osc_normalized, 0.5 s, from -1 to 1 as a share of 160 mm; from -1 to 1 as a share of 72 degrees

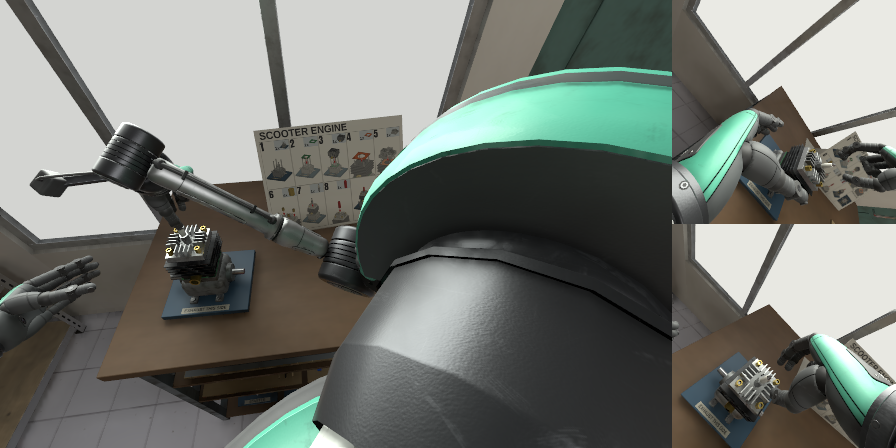R 519 -190 256, 3 1 -100, 85 -52 2, 35, tips 15 22 124, 24 72 125, 6 72 125, -10 41 66, -21 39 59. L 564 -22 215, -23 -97 -11, -92 18 35, 96, tips 15 12 123, 21 -106 124, 4 -106 125, -13 -107 122, -28 -104 102. Base. Head -54 48. Camera 48 -64 643, 39 -55 -74, -81 -58 0

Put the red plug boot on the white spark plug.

[-0.307, -0.641, 0.030, 0.006, -0.079, 0.067, 0.26, 0.000, 0.000, 0.000, 0.000, 0.000, 0.000, 0.000, 0.000, 0.000, 0.000, 0.000, 0.000, 0.000, 0.000, 0.000, 0.000, 0.000, 0.000, 0.000, 0.000, 0.000, -1.00, 0.000, 0.000, 0.000, 0.000, 0.000, 0.000, 0.000, 0.000, 0.000, 0.000, 0.000, 0.000, 0.000, 0.000, 0.000, 0.000, 0.000, 0.000, 0.000, 0.000]
